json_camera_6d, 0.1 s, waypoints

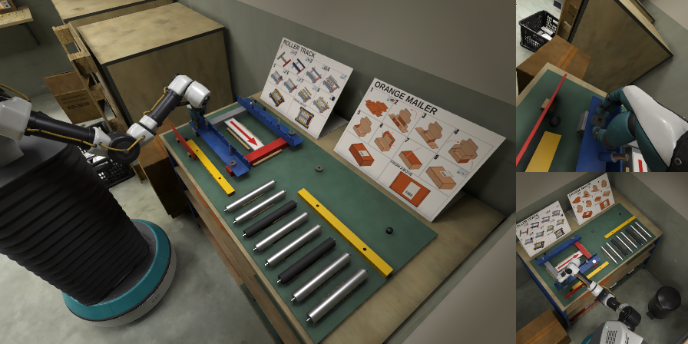R -263 -210 1173, 4 67 74, -41 -67 62, 19, tips 15 31 124, 24 67 125, 7 63 125, -10 43 56, -22 42 51. Base. Camera 757, -6 -68 -73
{"arm": {"position": [-0.263, -0.210, 1.173], "rotation": [-0.912, 0.325, -0.248, -0.408, -0.669, 0.622], "gripper": 0.019, "thumb": [0.015, 0.031, 0.124], "index": [0.024, 0.067, 0.125], "middle": [0.007, 0.063, 0.125], "ring": [-0.010, 0.043, 0.056], "little": [-0.022, 0.042, 0.051]}, "base": [0.000, 0.000, 0.000]}

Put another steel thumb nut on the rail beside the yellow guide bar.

{"arm": {"position": [-0.274, -0.206, 1.171], "rotation": [-0.908, 0.344, -0.240, -0.414, -0.646, 0.641], "gripper": 0.024, "thumb": [0.014, 0.027, 0.124], "index": [0.023, 0.070, 0.125], "middle": [0.006, 0.066, 0.125], "ring": [-0.010, 0.043, 0.056], "little": [-0.021, 0.041, 0.052]}, "base": [0.000, 0.000, 0.000]}
